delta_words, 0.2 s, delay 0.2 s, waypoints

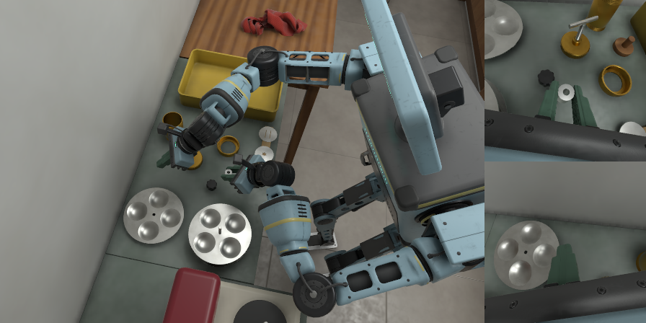R -174 985 538, -63 77 -9, -17 -2 99, 0. L 23 1024 532, -61 71 36, 51 0 86, 21. Base. Camera 1107, 6 87 49, 100 -6 0

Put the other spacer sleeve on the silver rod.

R right 0 ccw 1 L right 8 up 44 near 90 ccw 19 tipright 1 close 11 B500500500
